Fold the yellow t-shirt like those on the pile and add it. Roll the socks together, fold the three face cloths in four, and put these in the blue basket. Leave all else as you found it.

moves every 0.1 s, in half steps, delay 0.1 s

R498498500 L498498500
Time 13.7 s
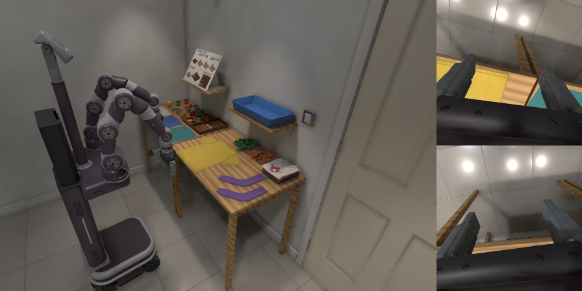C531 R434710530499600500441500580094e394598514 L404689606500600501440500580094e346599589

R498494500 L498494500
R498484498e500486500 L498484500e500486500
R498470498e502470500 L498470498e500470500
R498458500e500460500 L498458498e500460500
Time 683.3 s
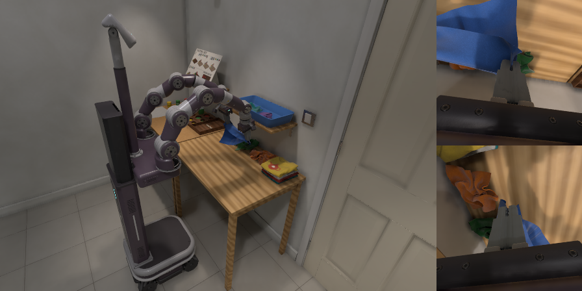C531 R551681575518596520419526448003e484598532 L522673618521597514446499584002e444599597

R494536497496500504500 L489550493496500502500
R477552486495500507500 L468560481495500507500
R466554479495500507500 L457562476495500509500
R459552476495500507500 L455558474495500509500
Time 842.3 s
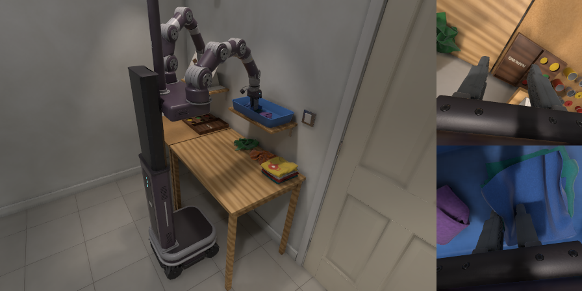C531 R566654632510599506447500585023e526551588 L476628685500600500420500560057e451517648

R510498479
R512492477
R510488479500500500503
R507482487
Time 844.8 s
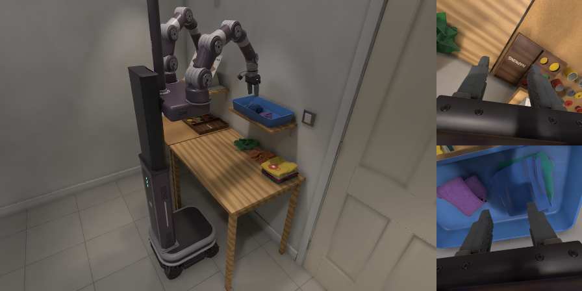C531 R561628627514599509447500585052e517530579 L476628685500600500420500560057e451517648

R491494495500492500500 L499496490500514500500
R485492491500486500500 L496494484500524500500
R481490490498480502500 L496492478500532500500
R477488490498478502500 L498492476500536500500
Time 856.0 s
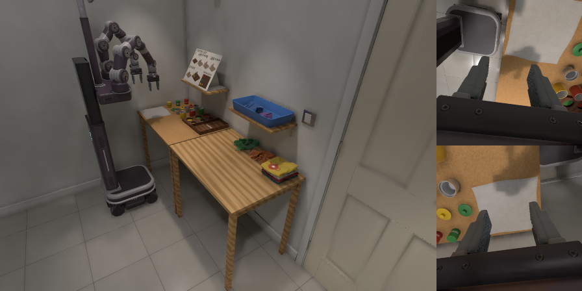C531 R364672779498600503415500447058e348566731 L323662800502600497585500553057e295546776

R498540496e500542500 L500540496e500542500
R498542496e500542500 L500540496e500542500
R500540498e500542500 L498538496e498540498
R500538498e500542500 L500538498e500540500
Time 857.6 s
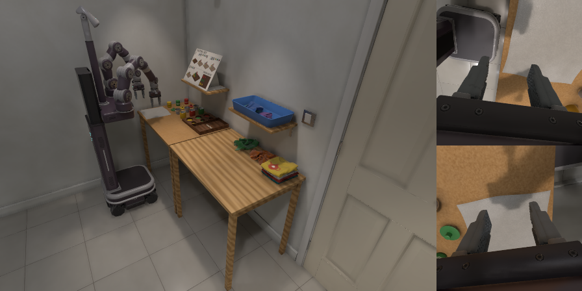C531 R364708779498600503415500447058e348601731 L323698800502600497585500553057e295582776

R500526498e498532496 L500526498e493534493
R500518498e500524498 L500518498e495524494
R500510498e500514500 L500510496e500512498
hold
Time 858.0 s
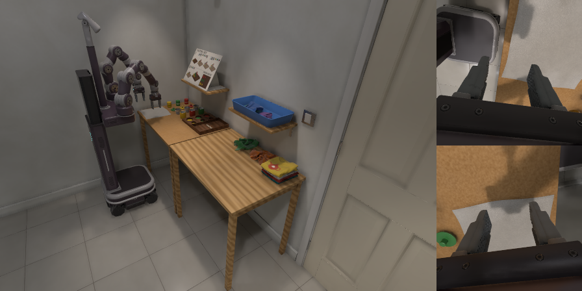C531 R364714779498600503415500447058e347608730 L323704800502600497585500553057e294589774

hold
R498502498
R498506504
R499514512
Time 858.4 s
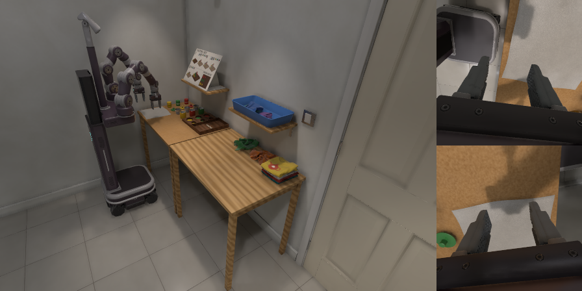C531 R364715779498600503415500447058e347609730 L323705800502600497585500553057e294590775

R500526522
R501536528
R499540530500498502500
R499544526
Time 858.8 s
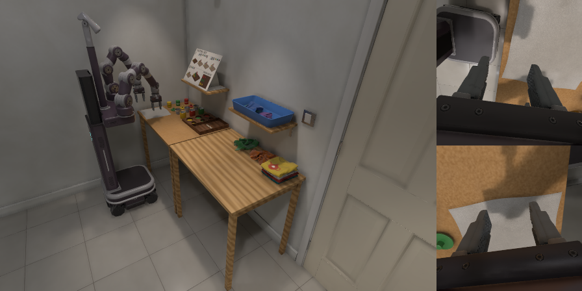C531 R364720784498600502415500447058e348614735 L323705800502600497585500553057e294590775

R500546522
R500546518
R499548512
R499548508
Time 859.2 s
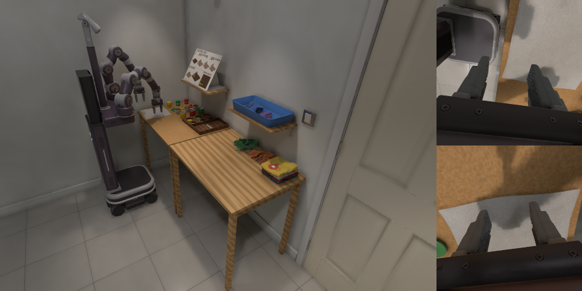C531 R364731789497600502416499446058e350624742 L323705800502600497585500553057e294590775

R498538504
R498524498
R500510498
hold
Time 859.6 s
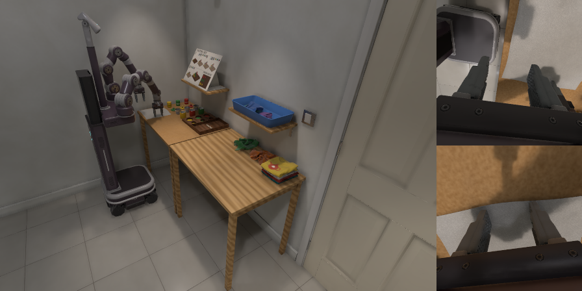C531 R364739790497600502416499446058e350630745 L323705800502600497585500553057e294590775

R500498498
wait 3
R500498498
R500498500
hold
hold
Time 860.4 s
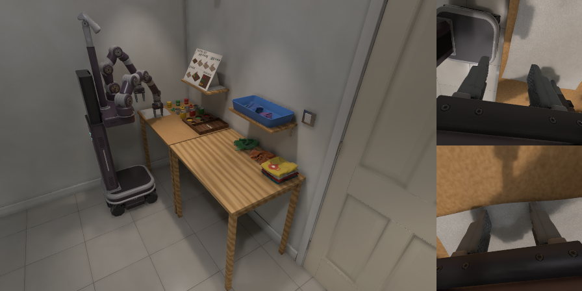C531 R364740791497600502416499446058e350630745 L323705800502600497585500553057e294590775

hold
R500500496
R500504498
R500506498
R500504498
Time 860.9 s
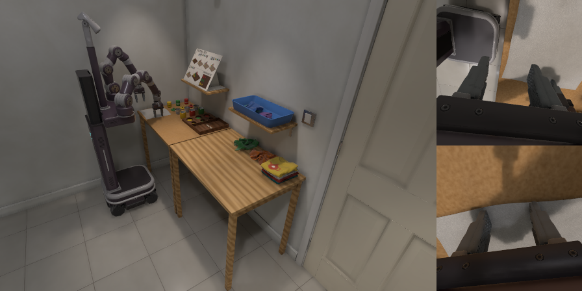C531 R364740791497600502416499446058e350631745 L323705800502600497585500553057e294590775

R500506498
hold
hold
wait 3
R498504498500500502497
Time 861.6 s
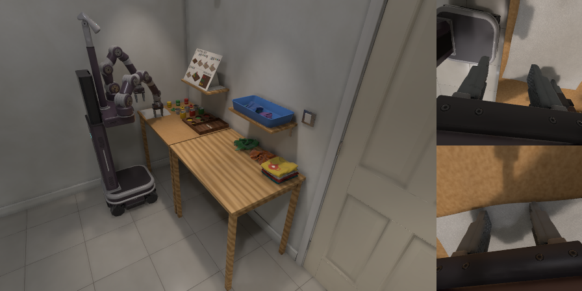C531 R364740791498600502416500446058e350631745 L323705799502600497585500553057e294590775

hold
R500504496500500502497
hold
R498506496500500500496
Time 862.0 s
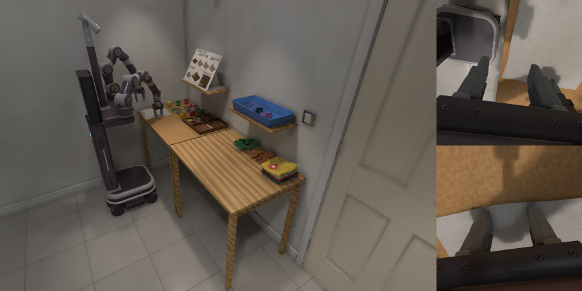C531 R364740791498600503416499446051e350631745 L323705800502600497585500553057e294590775

hold
R498506496500500502496
R498504496
R498504496500500500497
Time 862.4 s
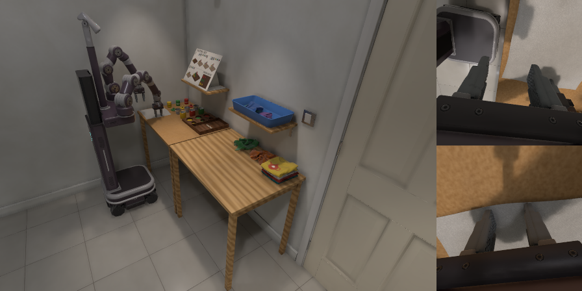C531 R364740791498600503416500446043e350631745 L323705799502600497585500553057e294590775

hold
R498506496500500502496
hold
hold
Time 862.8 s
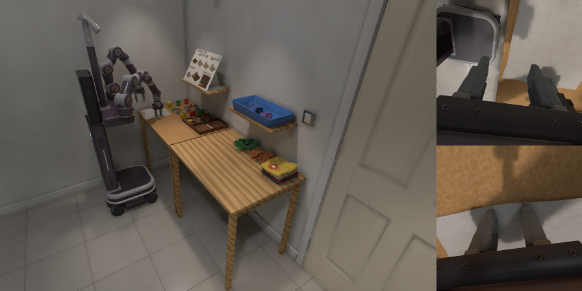C531 R364740791498600503416500446036e350631745 L323705799502600497585500553057e294590775

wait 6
R500482498500500500507
R502464496500502500516
R505440491500512496500
R506426483499522494506
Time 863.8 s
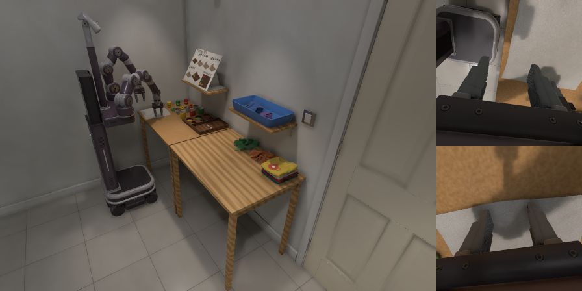C531 R364737791498600503415500447052e350628744 L323705800502600497585500553057e294590775

R509424473501530492500
R517430464501536490507
R520436458499538490500
R520442454499536490506
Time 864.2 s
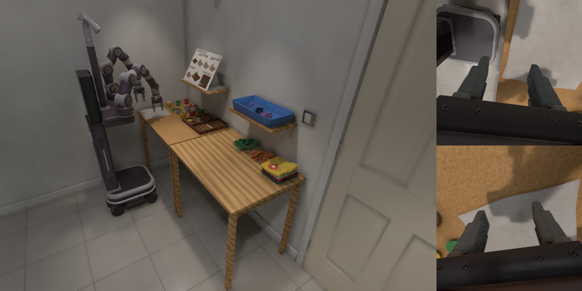C531 R366722786505600503406506466065e348616736 L323705800502600497585500553057e294590775

R521446450499536488500
R523450447499536488505
R525452451503536490500
R526454455507536491500
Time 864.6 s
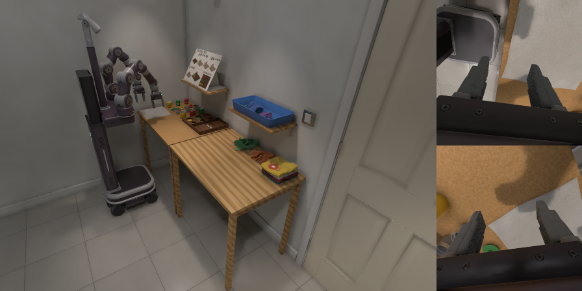C531 R371710775513599501401513492076e346606727 L323705800502600497585500553057e294590775

R524456459511534493500
R524458463517532492505
R526458463521530494500
R526458463523530494500
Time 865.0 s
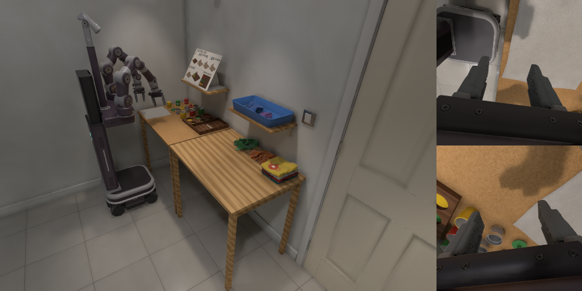C531 R377701767520598507404519519081e344598716 L323705800502600497585500553057e294590775

R526460463521530494500
R528462463521530492505
R528464463521530492500e485476453 Le500502500
R528464463521530494500e488472457 Le500502500
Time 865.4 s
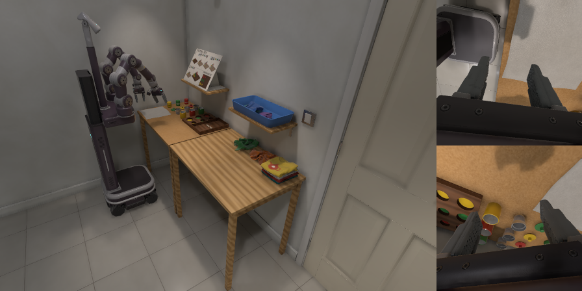C531 R383692759528594518412518543086e341593703 L323705799502600497585500553057e294590775

R530466463521528494500
R530468463521528492505
R530468461521530492500
R530470461523530494500
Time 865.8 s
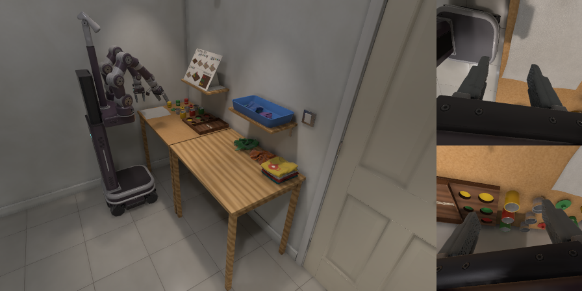C531 R389685751537589527424513564091e338589692 L323705799502600497585500553057e294590775

R532474461521530494500
R532478463520528494503
R525484471516522494500
R516490480512514495500
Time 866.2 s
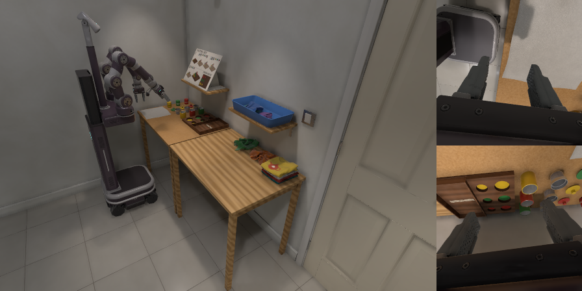C531 R396680743548582532441503580094e334586686 L323705799502600497585500553057e294590775

R507494489506508497500
R502496496
hold
hold
